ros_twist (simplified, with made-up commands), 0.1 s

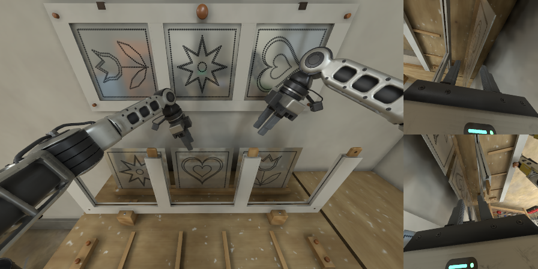R 516 -191 1165, 5 45 -89, -100 -2 -6, 31. L 596 50 1047, 0 -38 -92, 100 0 0, 47. Base. Head 0 32. Camera 130 0 1378, 85 0 -52, 0 -100 0

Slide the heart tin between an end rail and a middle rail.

right_twist: {linear: {x: -0.012, y: 0.032, z: 0.042}, angular: {x: 0.02, y: 0.12, z: -0.02}}
right_gripper: {position: 0.031}
left_twist: {linear: {x: 0.000, y: 0.000, z: 0.000}, angular: {x: 0.02, y: 0.02, z: 0.00}}
left_gripper: {position: 0.047}
cmd_vel: {linear: {x: 0.000, y: 0.000}, angular: {z: 0.00}}
head: {pan: 0.00, tilt: 0.00}
